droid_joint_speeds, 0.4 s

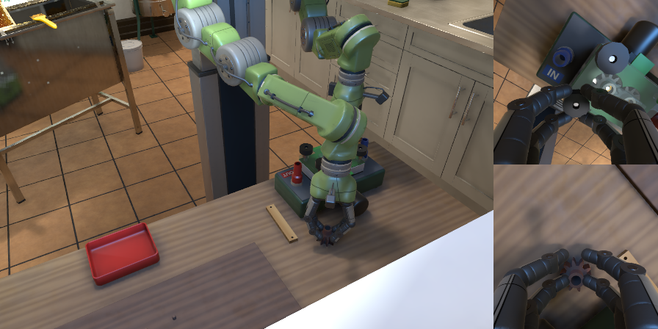R joints -13 20 42 28 139 100 -66, 640 -116 903, 16 -14 -98, -66 -75 0, 14, tips 19 -15 146, 18 15 147, -18 15 147, -18 -15 147. L joints -20 -18 71 62 64 -153 -152, 452 59 994, 0 0 -100, 55 -84 0, 9, tips 19 13 146, 18 -12 146, -18 -11 146, -18 11 146. Torso joints 800. Base. Camera 1087 -517 1548, -71 34 -61, 45 89 -3

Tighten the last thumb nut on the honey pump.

[0.00, -0.01, 0.01, 0.00, 0.00, 0.00, 0.00, 0.89, 0.000, 0.000, 0.000, 0.000, 0.000, 0.000, 0.000, 0.000, 0.000, 0.000, 0.000, 0.000, 0.00, 0.03, -0.06, 0.05, 0.07, -0.08, -0.36, 0.78, 0.000, 0.032, 0.003, 0.000, -0.028, 0.005, 0.000, -0.031, 0.005, 0.000, 0.036, 0.005, 0.000, 0.000, 0.000, 0.000]
